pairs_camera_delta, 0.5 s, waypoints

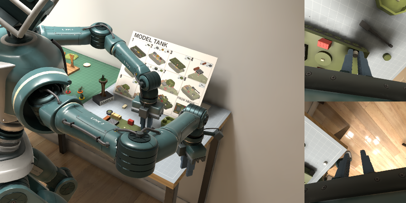R 110 215 1116, -7 83 55, 40 53 -75, 26. L -25 101 1332, -8 83 55, 92 28 -28, 13. Base. Camera 888, 7 -83 -56

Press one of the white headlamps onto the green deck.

R: position x=+0 y=+0 z=+0 | L: position x=-2 y=+12 z=+9 rotation rx=-0.7 ry=-0.2 rz=+0.1 grip=-5 | base forward=+0 left=+0 turn_left=+0.0
